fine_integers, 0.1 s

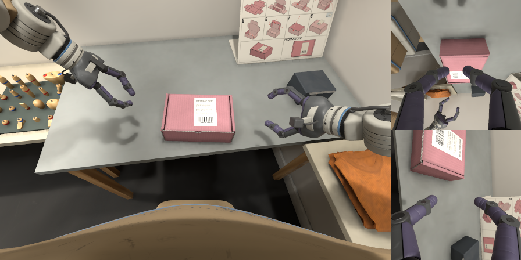R 377 -211 171, 63 46 -63, 71 -1 70, 60, tips 0 -38 146, 0 38 146. L 418 189 178, 0 -53 -85, 100 -2 1, 20, tips 0 19 146, 0 -18 146. Base. Head 0 60. Camera 87 0 565, 50 0 -87, 0 -100 0
37702,-21091,17120,16914,20458,12276,5956,0,-3837,14599,0,3780,14639,41782,18875,17844,19246,18860,-5408,2042,0,1916,14560,0,-1786,14631,0,0,0,1,10459

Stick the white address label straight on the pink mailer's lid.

done
